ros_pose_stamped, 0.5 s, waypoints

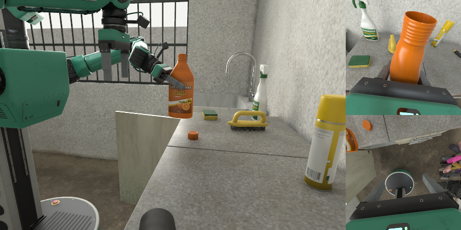R 558 -174 1109, 0 0 -100, 1 -100 0, 107. L 727 50 1059, 86 -6 -50, -7 -100 -1, 61. Camera 831 -759 1155, -17 95 -26, 98 18 1
right_pose: {position: {x: 0.5577, y: -0.1744, z: 1.1095}, orientation: {x: -1.000, y: -0.003, z: 0.002, w: 0.000}}
right_gripper: {position: 0.1070}
left_pose: {position: {x: 0.7266, y: 0.0501, z: 1.0595}, orientation: {x: 0.866, y: -0.034, z: 0.498, w: 0.016}}
left_gripper: {position: 0.0614}

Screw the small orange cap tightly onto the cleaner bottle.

right_pose: {position: {x: 0.6661, y: -0.1460, z: 1.0687}, orientation: {x: -0.999, y: -0.035, z: -0.001, w: 0.002}}
right_gripper: {position: 0.0917}
left_pose: {position: {x: 0.6327, y: 0.0282, z: 1.0271}, orientation: {x: 0.861, y: 0.075, z: 0.501, w: -0.046}}
left_gripper: {position: 0.0514}
